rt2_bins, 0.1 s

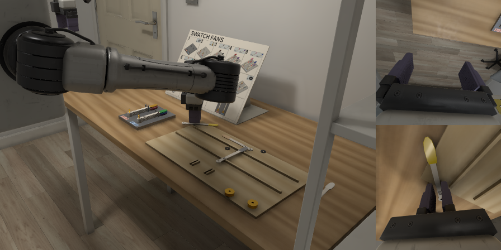R 557 -57 33, 0 0 -100, -72 -69 0, 15. L 332 443 304, 0 0 -100, 0 -100 0, 94. Base. Camera -146 -890 538, 56 70 -44, 78 -63 0

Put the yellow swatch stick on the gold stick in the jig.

0 128 128 126 128 128 128 215 128 128 128 128 128 128 0 128 128 128
